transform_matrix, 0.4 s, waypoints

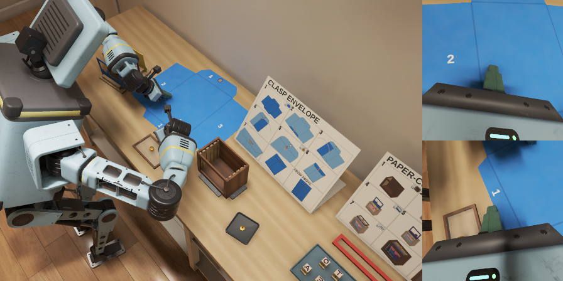R 439 -137 23, -4 66 -75, 100 3 -3, 0. L 555 32 16, 66 -5 -75, -9 -100 -1, 0. Base. Camera 116 -1036 1234, 31 50 -81, 85 -53 -1
right matrix: -0.005 0.999 -0.044 0.439 0.749 0.033 0.662 -0.137 0.663 -0.030 -0.748 0.023; gripper: 0.000
left matrix: 0.748 -0.086 0.658 0.555 -0.073 -0.996 -0.048 0.032 0.659 -0.012 -0.752 0.016; gripper: 0.000
base: 0.000 0.000 0.000

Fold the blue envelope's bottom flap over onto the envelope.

right matrix: -0.005 0.999 -0.045 0.425 0.748 0.033 0.662 -0.139 0.663 -0.031 -0.748 0.019
left matrix: 0.759 -0.090 0.645 0.555 -0.077 -0.996 -0.049 0.032 0.647 -0.013 -0.762 0.007
